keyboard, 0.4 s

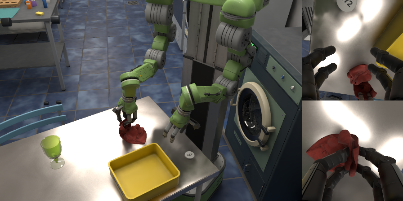R -126 926 1027, -13 99 7, -75 -14 65, 3, tips 18 -6 148, 18 12 148, -18 8 148, -18 -8 148. L 101 905 923, -22 97 13, -61 -3 -79, 62, tips 18 39 146, 18 -39 147, -18 -39 147, -18 39 147. Base. Camera 1016, 0 61 79, 100 0 0

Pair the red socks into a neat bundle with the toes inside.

R> d42 f10 s33 i7 q10 j7 x3 ring 0 0 1 L> d13 f1 s6
